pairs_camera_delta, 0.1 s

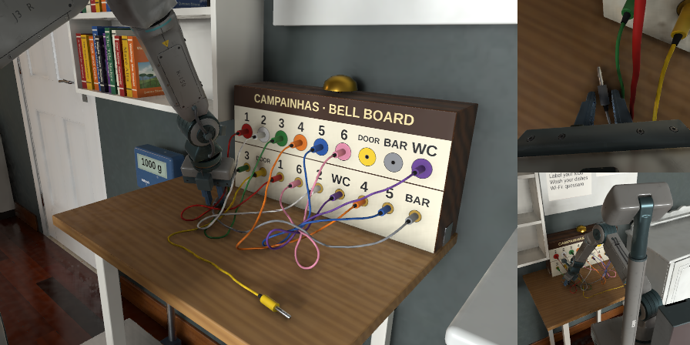R -102 65 984, 8 72 69, 98 8 -20, 24. Camera 394, 1 -95 -32

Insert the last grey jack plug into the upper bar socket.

position x=-1 y=+1 z=+0 rotation rx=+0.0 ry=+0.0 rz=+0.1
